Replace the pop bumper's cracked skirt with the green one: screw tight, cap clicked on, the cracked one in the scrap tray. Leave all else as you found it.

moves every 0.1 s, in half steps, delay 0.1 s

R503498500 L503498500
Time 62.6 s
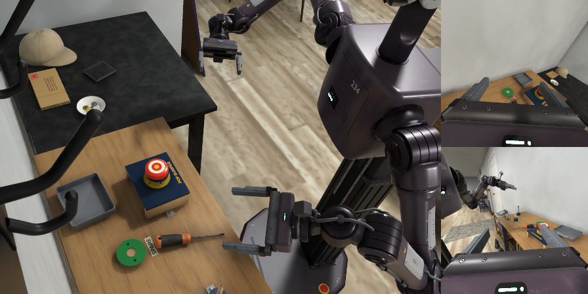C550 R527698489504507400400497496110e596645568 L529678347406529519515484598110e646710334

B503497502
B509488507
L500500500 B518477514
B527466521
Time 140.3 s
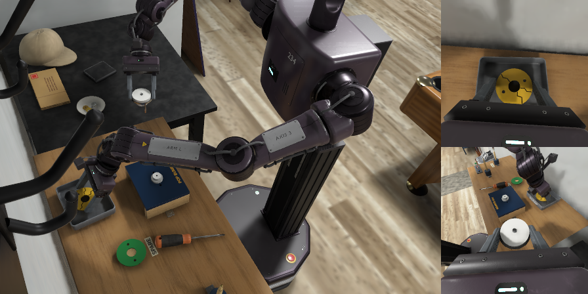C550 R467719472510564424401500488060e515652577 L431759402451583473452500588079e536685392

L504502498500500500507
L507500498500500500500
L506498500
L504498498
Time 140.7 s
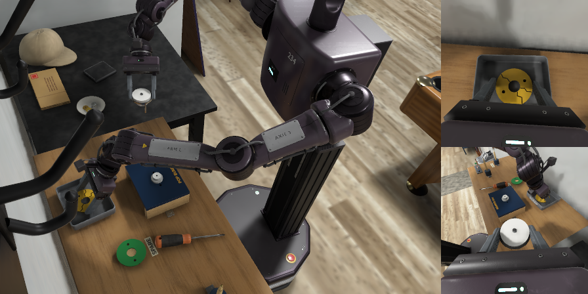C550 R467719472510564424401500488060e515652577 L431761402451583473452500588079e537685392

hold
hold
hold
L506492500
L506486500
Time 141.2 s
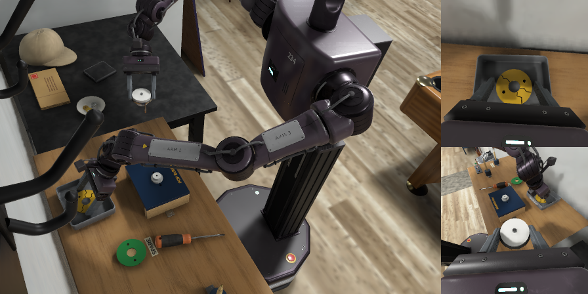C550 R467719472510564424401500488060e515652577 L431761402451583473452500588086e537685392

L506468500
L508450500
L511438500
L514434497500502500514
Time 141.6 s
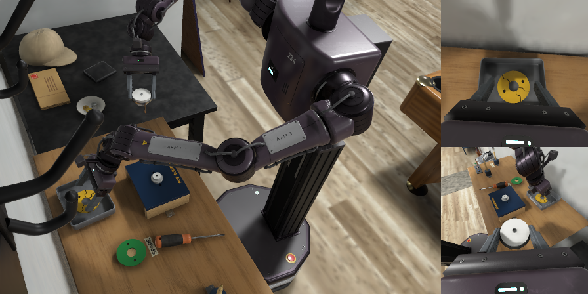C550 R467719472510564424401500488060e515652577 L432755402451583473452500588086e537683389

L527442487500504500500
L545458473500506500500
L563476457500510500500
L576488443500512500500
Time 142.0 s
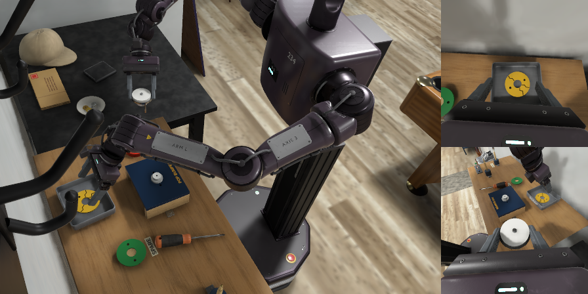C550 R467719472510564424401500488060e515652577 L437743399450583475455500589100e540681379

L585496437500514500500
L589496435500516500500
L589498438500516500500
L585498440501516501500
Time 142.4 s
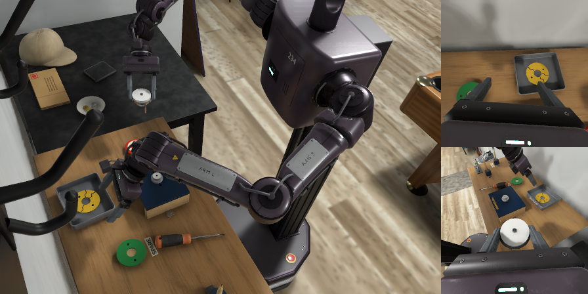C550 R467719472510564424401500488060e515652577 L455741386447583480464500593100e556683360

L585498440500516500500
L585496440500514500500
L578498441500514500500
L567504447500512500500
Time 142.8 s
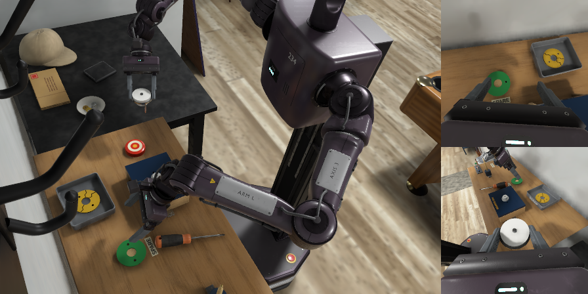C550 R467719472510564424401500488060e515652577 L473740373445582486475500597100e578680346

L543512461500510500500
L521518475
L504516487500502500500
L497510497
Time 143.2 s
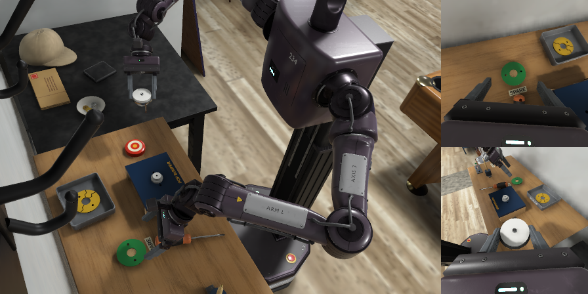C550 R467719472510564424401500488060e515652577 L483743364444582490482500598100e591677342

hold
hold
hold
L499504499500500500496
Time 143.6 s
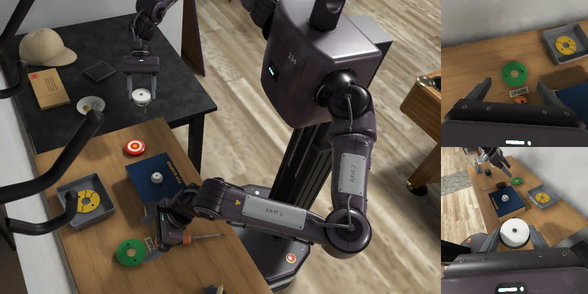C550 R467719472510564424401500488060e515652577 L482744364444582490483500599100e591678342

L491514497
L480528498
L473540496
L470542497501502501500
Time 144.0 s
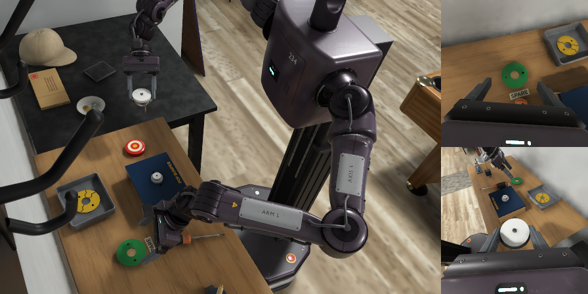C550 R467719472510564424401500488060e515652577 L480748364444582490483500599096e589679343

L473540496
L476536496499500501500
L479534496
L486522498
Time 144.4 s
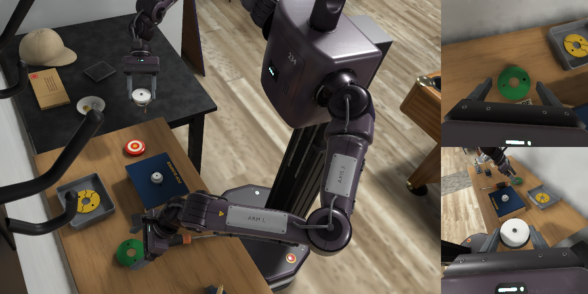C550 R467719472510564424401500488060e515652577 L473757363444582491484500599096e584684346

L493510499
L499504499
hold
L503498500
